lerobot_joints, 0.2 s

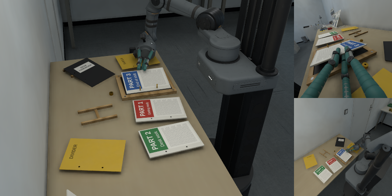R joints 88 -38 73 99 28 104 -58, 400 -154 51, 36 92 -14, 81 -23 54, 19. Torso joints 688. Base. Camera 685 1141 814, -19 -79 -58, -97 23 0
{"j1.pos": 87.7, "j2.pos": -37.9, "j3.pos": 72.5, "j4.pos": 99.2, "j5.pos": 28.2, "j6.pos": 103.6, "j7.pos": -58.5, "grip.pos": 15, "t1.pos": 687.9, "forward.pos": 0.0, "left.pos": 0.0, "turn_left.pos": 0.0}

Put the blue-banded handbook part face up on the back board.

{"j1.pos": 87.9, "j2.pos": -38.4, "j3.pos": 70.1, "j4.pos": 101.2, "j5.pos": 29.3, "j6.pos": 101.1, "j7.pos": -56.7, "grip.pos": 24, "t1.pos": 688.0, "forward.pos": 0.0, "left.pos": 0.0, "turn_left.pos": 0.0}
